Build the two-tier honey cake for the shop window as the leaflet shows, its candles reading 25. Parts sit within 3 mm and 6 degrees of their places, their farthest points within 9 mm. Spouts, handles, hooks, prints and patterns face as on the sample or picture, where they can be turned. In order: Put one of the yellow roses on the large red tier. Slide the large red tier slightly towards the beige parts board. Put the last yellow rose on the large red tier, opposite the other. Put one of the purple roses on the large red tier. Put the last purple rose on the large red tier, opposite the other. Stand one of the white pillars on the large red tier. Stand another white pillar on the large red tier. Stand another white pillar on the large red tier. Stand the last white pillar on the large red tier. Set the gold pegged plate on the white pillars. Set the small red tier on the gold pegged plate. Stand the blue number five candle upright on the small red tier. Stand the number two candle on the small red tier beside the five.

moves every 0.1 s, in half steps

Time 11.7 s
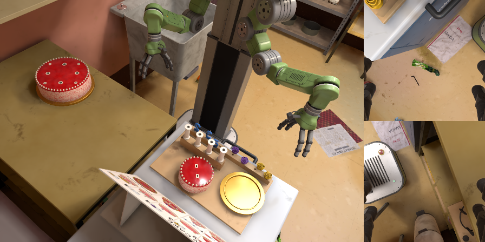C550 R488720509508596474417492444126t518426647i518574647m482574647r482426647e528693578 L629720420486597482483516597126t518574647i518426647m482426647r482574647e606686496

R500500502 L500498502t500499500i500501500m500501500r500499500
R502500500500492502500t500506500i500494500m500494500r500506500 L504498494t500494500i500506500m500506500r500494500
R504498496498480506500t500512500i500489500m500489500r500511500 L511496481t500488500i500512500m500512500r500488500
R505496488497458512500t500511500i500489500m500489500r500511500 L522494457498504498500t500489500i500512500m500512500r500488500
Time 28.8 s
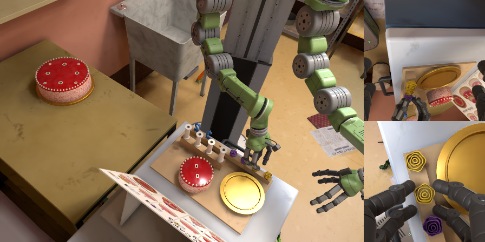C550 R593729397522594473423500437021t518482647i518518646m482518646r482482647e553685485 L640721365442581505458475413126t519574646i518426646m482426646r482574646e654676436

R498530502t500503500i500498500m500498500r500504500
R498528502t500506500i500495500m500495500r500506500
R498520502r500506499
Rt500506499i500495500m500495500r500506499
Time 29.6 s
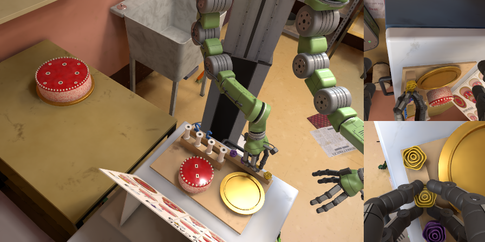C550 R593735397522594473423500437002t518493647i518511647m482510647r482491647e553688486 L640721365442581505457475413126t519574646i518426646m482426646r482574646e654676436

Rt500502499i500497499m500497499r500504499
Rt500505497i500491496m500492496r500510496
Rt500509495i500486493m500488494r500515494
Rt500510495i500485493m500487494r500515493
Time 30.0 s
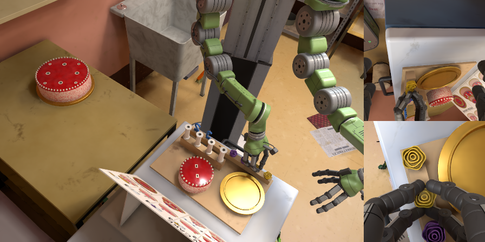C550 R593735397522594473423500437000t519494646i518510647m482507646r482494646e553688486 L640721365442581505457475413126t519574646i518426646m482426646r482574646e654676436

hold
R498492502i500485493m500488494
R498482502t499507496i500486493m500489494r500511494
R498468502t499508496i500485493m500488494r500513494
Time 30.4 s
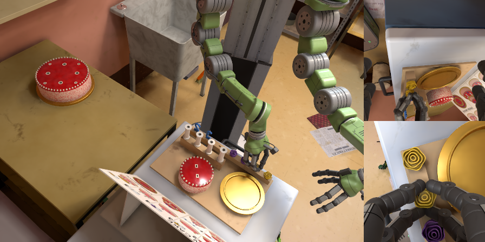C550 R593733397522594473423500437000t519495646i518510647m482507646r482494646e553687486 L640721365442581505457475413126t519574646i518426646m482426646r482574646e654676436

R498462504t499505497i500489495m500492496r500508496
R498464504
R500474502
R500486502
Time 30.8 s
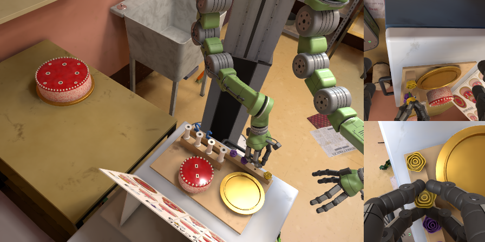C550 R593727397522594473423500437000t519494646i518510647m482507645r482494646e553685485 L640720365442581505457475413126t519574646i518426646m482426646r482574646e654676436

hold
R498498502
hold
R496496502
R488488503500502500500
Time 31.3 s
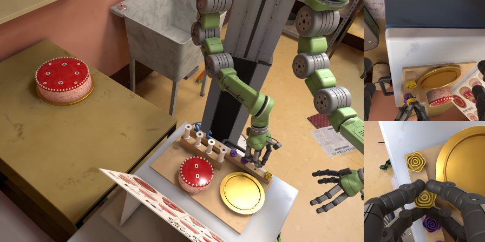C550 R593726397522594473422500437000t519494646i518510647m482507645r482494646e553685485 L640721365442581505457475413126t519574646i518426646m482426646r482574646e654676436

R476476501498506500500
R456458498496512498500
R440442497494516498500
R426426497492518498500
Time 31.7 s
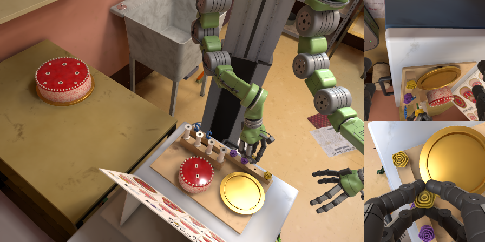C550 R583717396520593468417499444000t519494646i518510647m482507645r482494646e550683486 L640721365442581505457475413126t519574646i518426646m482426646r482574646e654676436

R418420500492520498500t499507497i500488495m500491496r500510496
R412422500492522498500t499508497i500487494m500490495r500512495
R406430500492524498500t499509496i500485493m500488494r500513494
R398452503492528500500
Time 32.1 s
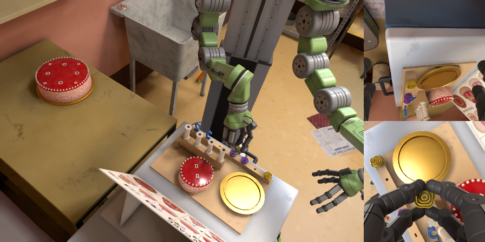C550 R564701395516590459409497458000t519495646i518510647m482507645r482494646e545680488 L640721365442581505457475413126t519574646i518426646m482426646r482574646e654676436

R390474505492530500500
R384492509492532500500
R382498511492532500500
R383502515492532500500
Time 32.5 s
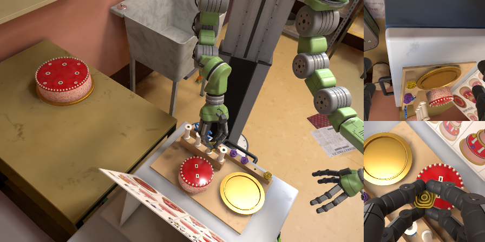C550 R543700396508588453403496477000t519495646i518510647m482507645r482494646e540682493 L640721365442581505457475413126t519574646i518426646m482426646r482574646e654676436

R383500517492534500500
R385500521494534502500
R385500525494534502500
R387502529496534502500e483504515
